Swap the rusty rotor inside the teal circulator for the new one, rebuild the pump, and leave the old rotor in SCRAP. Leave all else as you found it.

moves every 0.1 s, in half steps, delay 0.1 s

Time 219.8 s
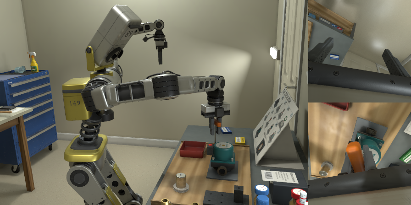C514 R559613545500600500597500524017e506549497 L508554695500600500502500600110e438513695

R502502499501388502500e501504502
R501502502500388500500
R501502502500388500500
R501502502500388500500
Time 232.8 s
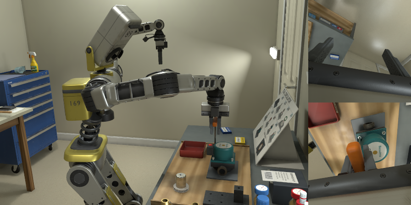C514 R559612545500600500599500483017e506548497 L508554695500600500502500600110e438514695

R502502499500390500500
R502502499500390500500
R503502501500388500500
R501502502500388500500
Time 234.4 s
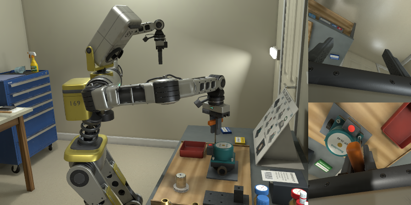C514 R559612546500600500443500582017e507553496 L508554695500600500502500600110e438514695

R500488500500568500500
R502494499500592500500e500486504
R501500497500602500500
R499500498500604500500
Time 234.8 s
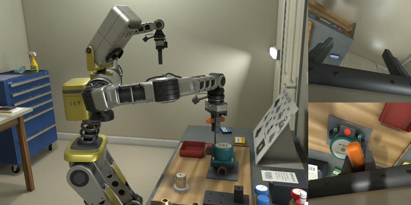C514 R559610546500600500485500599017e506551497 L508554695500600500502500600110e438514695

R499498498500604500500
R500498500500606500500
R500500500500606500500
R497500499500606500500e498488501
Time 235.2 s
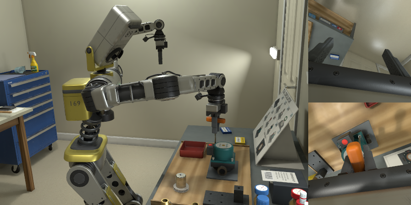C514 R559610545500600500558500581017e506550497 L508554695500600500502500600110e438514695

R497500499500604500500
R498500501500604500500
R498500501500606500500
R500500500500606500500
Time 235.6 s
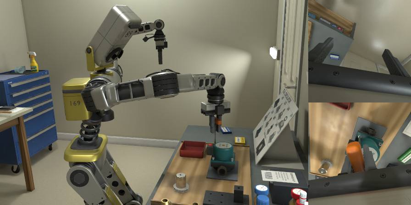C514 R559610545500600500598500518017e506548497 L508554695500600500502500600110e438514695

R498500501500606500500e497484504
R498500501500606500500
R498498501499604498500
R498500501500604500500
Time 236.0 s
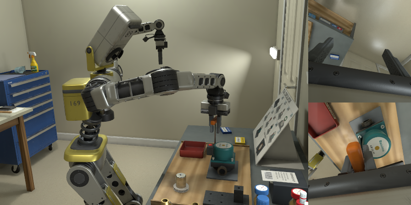C514 R558610545500600500582500443017e505545498 L508554695500600500502500600110e438514695

R501500502500606500500
R501500502500606500500
R501498502500606500500e498480510
R500500500500606500500
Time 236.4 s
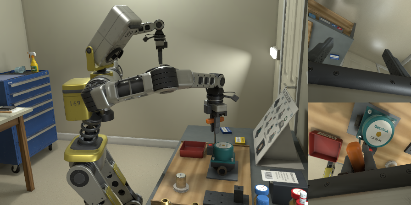C514 R558610546500600500529500404017e505543498 L508554695500600500502500600110e438514695

R501498502500606500500
R500500500500604500500
R501498502500604500500
R501500502498606501500
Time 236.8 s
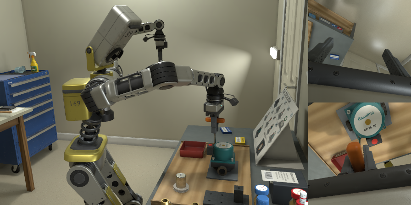C514 R558610546500600500446500416017e505540500 L508554695500600500502500600110e438514695

R503500501498606501500
R502502499500600500500
R500508500500578500500
R500512500500552500500
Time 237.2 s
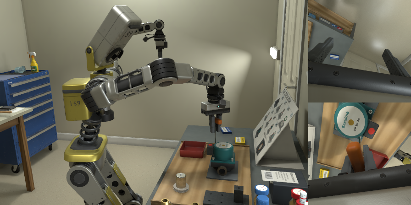C514 R559611546500600500403500477017e505537502 L508554695500600500502500600110e438514695

R500510500500526500500
hold
hold
R500502500500454500500
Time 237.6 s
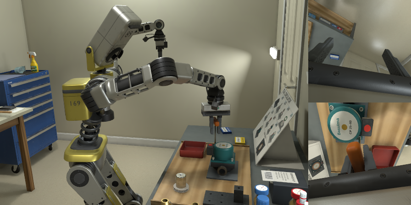C514 R559612546500600500400500501017e505537503 L508554695500600500502500600110e438514695

R498502501500410500500e501510493
R497502499500392500500
R499502498500392500500
R499502498501392502500
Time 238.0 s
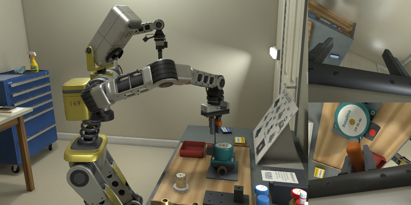C514 R559612546500600500412500452017e505539501 L508554695500600500502500600110e438514695

R499502498501392502500
R499502498500390500500e501510493
R499502498500390500500
R499502498500392500500
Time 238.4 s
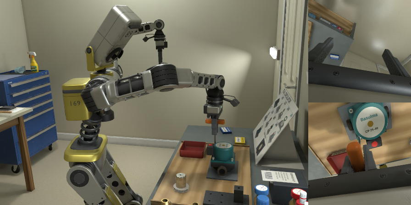C514 R558612546500600500474500404017e505542499 L508554695500600500502500600110e438514695

R499502498500392500500
R501502497501392502500
R501502497501390502500
R501502497500390500500e501508497
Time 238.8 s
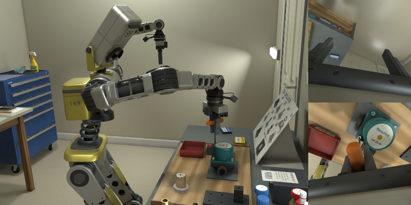C514 R558612546500600500550500414017e506545498 L508554695500600500502500600110e438513695

R500502500500392500500
R502502499500392500500
R502502499500390500500
R502502499500390500500
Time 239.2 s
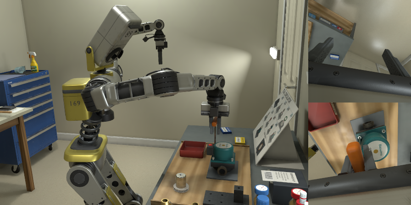C514 R559612545500600500597500476017e506547497 L508554695500600500502500600110e438514695

R502502499500392500500
R502502499500392500500e503506501
R502502499500392500500
R501502502500392500500
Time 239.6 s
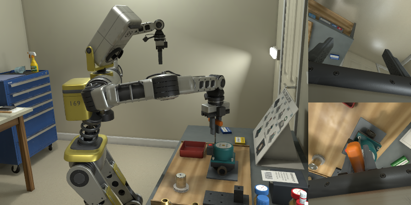C514 R559612545500600500590500544017e506549497 L508554695500600500502500600110e438514695

R501502502500392500500
R501502502500390500500
R501502502500390500500
R501502502500392500500e501500502
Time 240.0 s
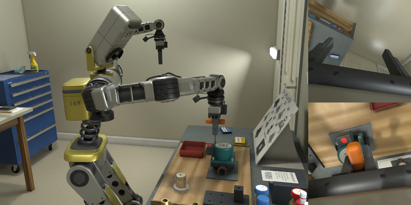C514 R559612546500600500521500598017e506551496 L508554695500600500502500600110e438514695

R501502502500398500500
R501502502500436500500
R500502500500476500500
hold
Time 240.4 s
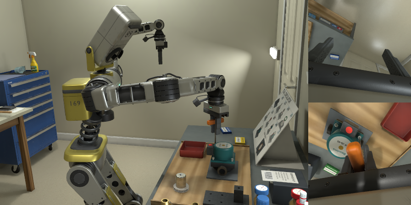C514 R559612546500600500456500590017e507552497 L508554695500600500502500600110e438514695

hold
R500494500
R500482500500504500500
R500462500500522500500
